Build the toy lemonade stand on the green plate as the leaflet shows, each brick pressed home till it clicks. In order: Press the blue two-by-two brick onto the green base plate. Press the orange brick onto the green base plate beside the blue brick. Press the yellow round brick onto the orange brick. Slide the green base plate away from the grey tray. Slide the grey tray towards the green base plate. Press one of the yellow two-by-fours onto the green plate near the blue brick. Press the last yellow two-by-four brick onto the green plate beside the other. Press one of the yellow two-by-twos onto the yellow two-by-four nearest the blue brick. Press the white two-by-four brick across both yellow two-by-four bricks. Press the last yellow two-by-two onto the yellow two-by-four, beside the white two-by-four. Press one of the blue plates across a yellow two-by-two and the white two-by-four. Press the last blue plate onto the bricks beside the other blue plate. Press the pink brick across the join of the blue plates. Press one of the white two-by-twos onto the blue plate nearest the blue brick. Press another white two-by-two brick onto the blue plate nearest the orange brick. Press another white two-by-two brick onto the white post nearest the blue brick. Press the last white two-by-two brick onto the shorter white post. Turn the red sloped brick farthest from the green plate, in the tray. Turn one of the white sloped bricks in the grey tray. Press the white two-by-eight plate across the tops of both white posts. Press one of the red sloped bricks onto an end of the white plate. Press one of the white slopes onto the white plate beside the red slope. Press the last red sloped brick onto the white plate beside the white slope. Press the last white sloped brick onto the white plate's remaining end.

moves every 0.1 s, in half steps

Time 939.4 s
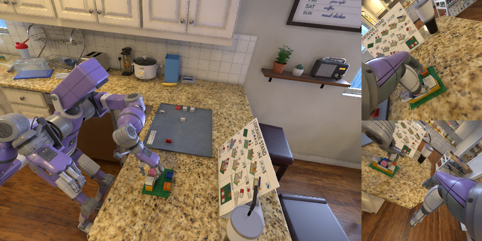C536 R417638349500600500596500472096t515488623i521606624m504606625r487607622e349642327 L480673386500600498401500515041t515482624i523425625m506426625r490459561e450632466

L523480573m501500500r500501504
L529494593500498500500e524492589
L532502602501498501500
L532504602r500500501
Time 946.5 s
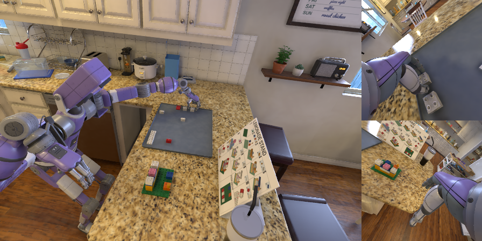C536 R422638352500600500597500476096t515488623i521606624m504606625r487607622e356642327 L539693561500600500401500514039t515480624i523426625m507426625r490460566e447649540

Lt500495500i500505500m500504500
Li500505500m500504500
Lt499496500i500505500m500504500
Lt499496500i500505500m500504500
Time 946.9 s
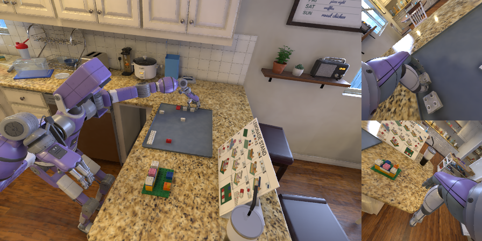C536 R422638352500600500597500476096t515488623i521606624m504606625r487607622e356642327 L539693561500600500401500514030t515476624i524431626m507430625r490460566e447649540

Lt500501500i500506500m500504500
Lt500499500i500501500m499500500
Lt502484496i499507498m499505498r500500499
Lt503469489i498512495m499511495r500500497
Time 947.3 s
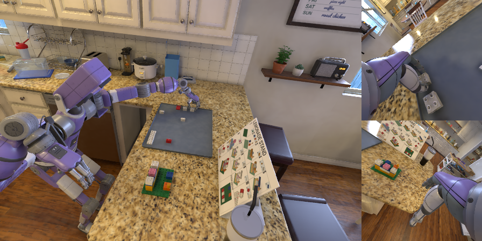C536 R422638352500600500597500476096t515488623i521606624m504606625r487607622e356642327 L539693561500600500401500514027t515475624i524433626m506432625r490460566e447649540

Lt505461483i498519493m499518492
Lt504463484r500500497
Lt504464485i498521493r500500497
Li497521493
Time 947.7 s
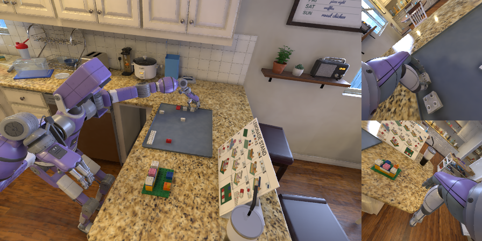C536 R422638352500600500597500476096t515488623i521606624m504606625r487607622e356642327 L539693561500600500401500514025t515473624i525433625m505432625r490459562e447649540

Lr500500497
hold
Lr500499497
L500496500
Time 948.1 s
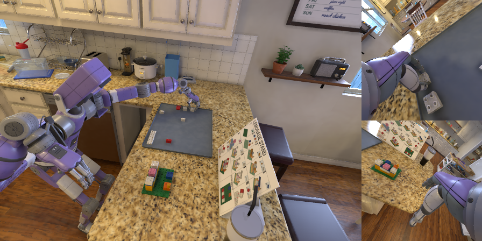C536 R422638352500600500597500476096t515488623i521606624m504606625r487607622e356642327 L539693561500600500401500514025t515473624i524433625m505432625r490459558e447649540

L500484500
L500470497r500499498
L496456484
L490448470
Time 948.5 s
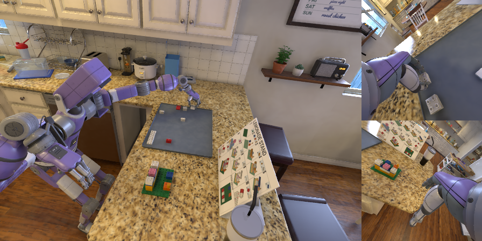C536 R423638352500600500597500476096t515488623i521606624m504606625r487607622e356642327 L538685559500600500401500514025t515473624i524433625m505432625r490458556e446647541

L481458453
L476474434
L469484418e458498548
L464490408
